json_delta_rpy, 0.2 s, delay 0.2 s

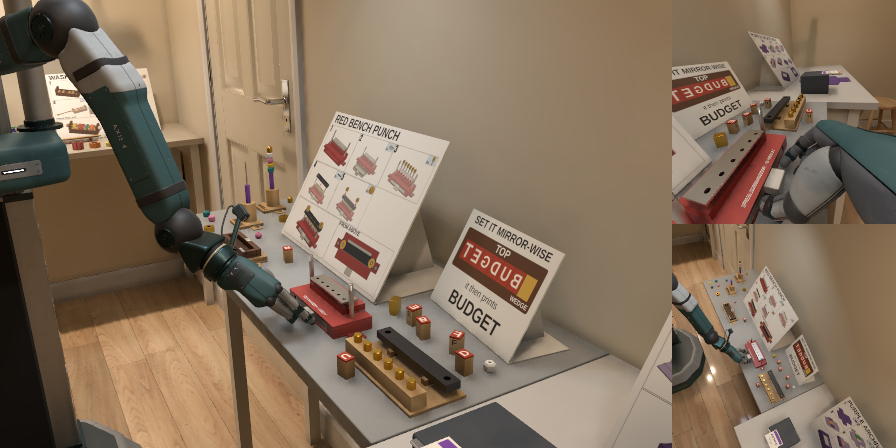R 558 473 18, 4 72 -69, 100 -5 1, 27, tips 15 18 124, 15 76 125, 6 44 73. Base. Camera 1389 96 474, -83 45 -32, 48 88 -3

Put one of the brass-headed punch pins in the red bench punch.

{"arm": {"position": {"x": -2.3, "y": -4.7, "z": 7.0}, "rotation": {"roll": -0.3, "pitch": -0.2, "yaw": 0.0}, "grip": 0.21, "thumb": {"thumb_x": 0.4, "thumb_y": 3.4, "thumb_z": 0.0}, "index": {"index_x": 0.0, "index_y": -3.5, "index_z": 0.0}}}
